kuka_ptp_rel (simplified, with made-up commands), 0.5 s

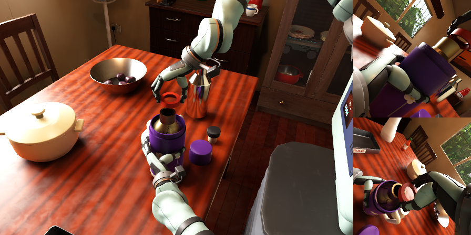R joints 117 56 -128 123 54 -42 110, 451 -130 272, 0 -1 -100, 94 35 0, 48, tips 13 10 105, 18 71 106, 3 70 105. L joints 19 3 -35 66 146 -27 -31, 447 -104 128, -4 -100 3, -100 4 0, 81, tips 13 13 102, 18 -97 98, 4 -98 100. Torso joints 329. Base. Camera 227 407 674, 28 -73 -63, -92 -38 4

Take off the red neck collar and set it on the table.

R: PTP_REL {A1 -8.30, A2 17.96, A3 2.79, A4 0.15, A5 2.30, A6 -2.71, A7 -10.48}
R: GRIP(33.5)
L: PTP_REL {A1 0.04, A2 -0.13, A3 0.23, A4 -0.46, A5 0.18, A6 -0.42, A7 -0.06}
L: SET_thumb({thumb_x 0.8, thumb_y -0.1, thumb_z 1.0})
SET_torso({t1 0.9})
